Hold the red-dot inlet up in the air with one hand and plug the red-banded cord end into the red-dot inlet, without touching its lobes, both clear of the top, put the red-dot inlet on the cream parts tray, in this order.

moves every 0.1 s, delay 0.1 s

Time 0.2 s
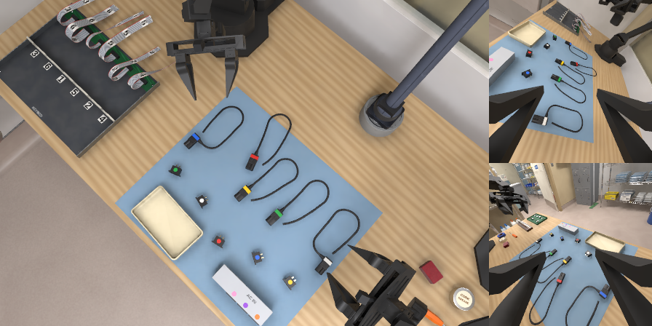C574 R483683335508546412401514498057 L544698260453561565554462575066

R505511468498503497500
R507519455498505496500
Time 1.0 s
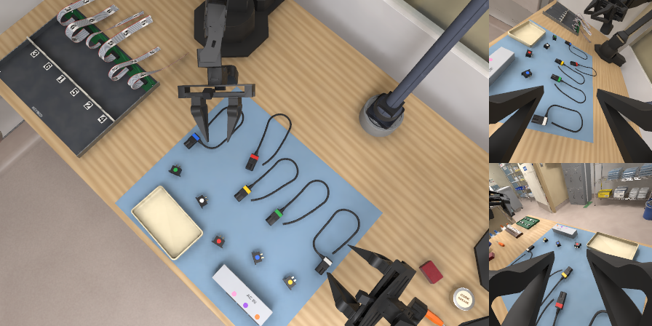C574 R486694315501547412402516508040 L544698260454561565554462575066

R505524451508513503500
R505529444512516505500
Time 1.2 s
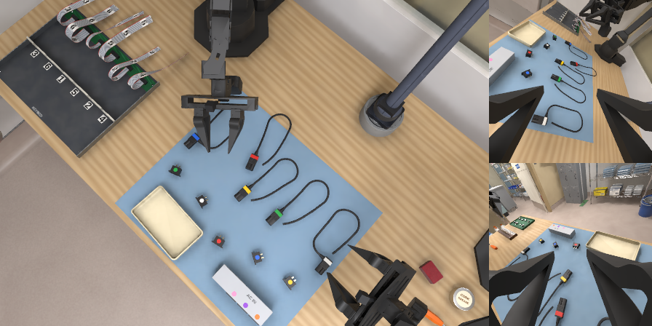C574 R486697310496549413402516514040 L544698260454561565554462575066

R506533443516518504500
R507535446518519501500
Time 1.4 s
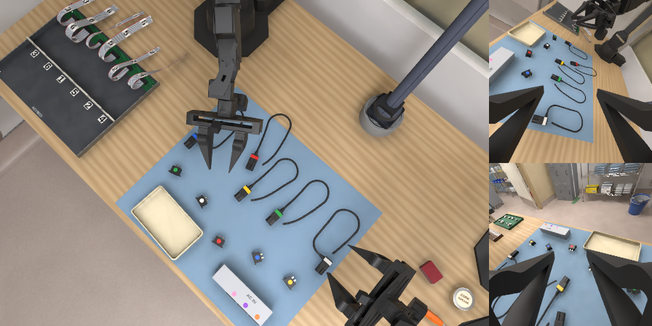C574 R486702301487555417403510522040 L544698260454561565554462575066

R507535450519518499500
R506535454519516497500
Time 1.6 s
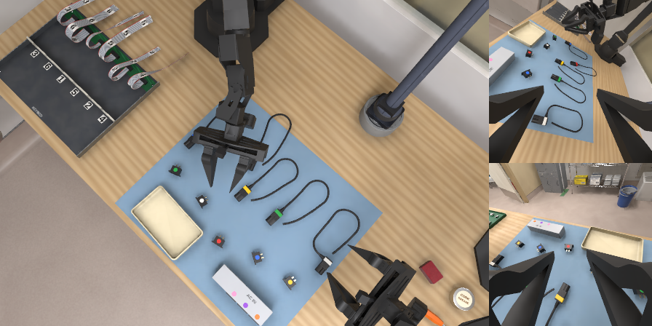C574 R487708293478563425406506533040 L544698260454561565554462575066

R505536458520515495500
R504536464519513493500
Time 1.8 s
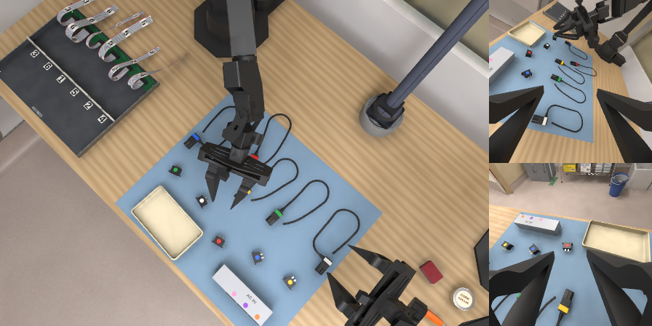C574 R487714286472571435409503541040 L544698260454561565554462575066

R503534469518511492500
R501530476514508492500
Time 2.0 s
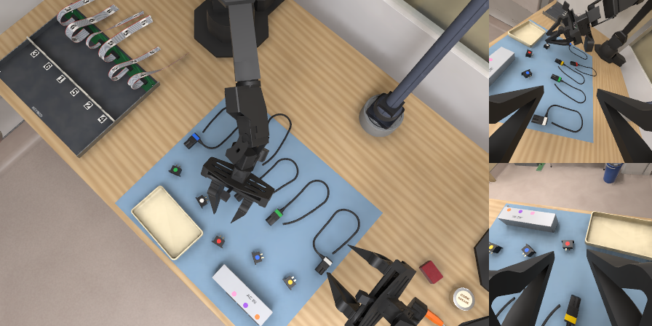C574 R488721281471578445412501548040 L544698260454561565554462575066

R498524481510506494500
R497514487506504496500
